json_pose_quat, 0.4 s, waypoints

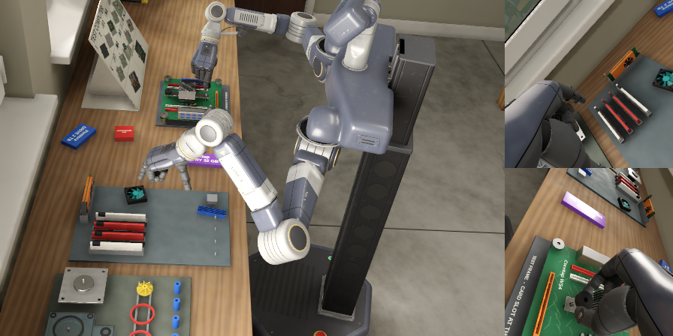R 482 -275 93, 0 0 -100, 3 100 0, 8, tips 15 31 124, 15 63 126, 7 45 63, -10 42 56, -22 41 51. L 431 395 251, 1 1 -100, -100 0 -1, 72, tips 15 13 123, 15 -106 123, 6 -43 74, -10 -40 66, -21 -39 59. Base. Camera 123 1462 1293, 7 -75 -66, -98 -19 11
{"right": {"position": [0.482, -0.275, 0.093], "rotation": [0.002, -0.013, -1.000, -0.001], "gripper": 0.008, "thumb": [0.015, 0.031, 0.124], "index": [0.015, 0.063, 0.126], "middle": [0.007, 0.045, 0.063], "ring": [-0.010, 0.042, 0.056], "little": [-0.022, 0.041, 0.051]}, "left": {"position": [0.431, 0.395, 0.251], "rotation": [0.004, -0.708, 0.706, 0.000], "gripper": 0.072, "thumb": [0.015, 0.013, 0.123], "index": [0.015, -0.106, 0.123], "middle": [0.006, -0.043, 0.074], "ring": [-0.010, -0.040, 0.066], "little": [-0.021, -0.039, 0.059]}, "base": [0.000, 0.000, 0.000]}

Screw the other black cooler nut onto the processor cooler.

{"right": {"position": [0.482, -0.273, 0.094], "gripper": 0.000, "thumb": [0.016, 0.043, 0.121], "index": [0.017, 0.050, 0.122], "ring": [-0.011, 0.042, 0.056], "little": [-0.021, 0.041, 0.051]}, "left": {"rotation": [0.003, -0.708, 0.706, 0.000], "thumb": [0.015, 0.012, 0.123], "index": [0.015, -0.106, 0.124]}}
